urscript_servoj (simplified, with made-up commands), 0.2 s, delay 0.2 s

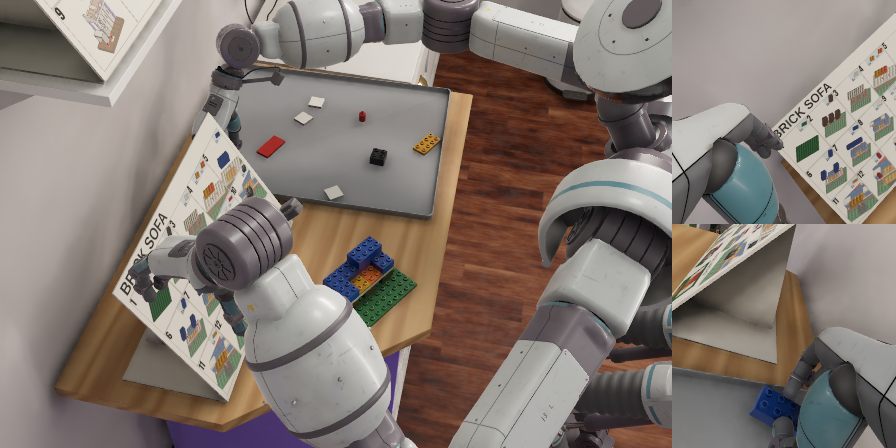R joints 121 11 -86 57 111 -62 -45, 891 144 40, -1 1 -100, 9 100 1, 12, tips 25 34 134, 26 79 136, 9 54 86. L joints 52 76 27 108 79 -100 12, 579 605 303, 0 0 -100, -100 0 0, 119, tips 21 14 152, 30 -130 154, 6 -130 154. Torso joints 290. Base. Camera 107 1064 1183, 32 -58 -75, -87 -49 1
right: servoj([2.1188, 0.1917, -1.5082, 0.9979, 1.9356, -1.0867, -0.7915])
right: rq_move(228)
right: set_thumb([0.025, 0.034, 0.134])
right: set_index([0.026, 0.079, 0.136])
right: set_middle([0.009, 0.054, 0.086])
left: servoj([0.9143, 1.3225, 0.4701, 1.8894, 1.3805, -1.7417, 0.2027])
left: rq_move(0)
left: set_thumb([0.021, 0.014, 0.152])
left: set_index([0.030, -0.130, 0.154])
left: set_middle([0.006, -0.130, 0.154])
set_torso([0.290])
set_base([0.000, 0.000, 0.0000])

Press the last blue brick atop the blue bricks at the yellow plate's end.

right: servoj([2.1367, 0.1924, -1.5053, 0.9999, 1.9431, -1.1006, -0.7823])
right: rq_move(255)
right: set_thumb([0.025, 0.045, 0.130])
right: set_index([0.028, 0.069, 0.131])
right: set_middle([0.009, 0.054, 0.081])
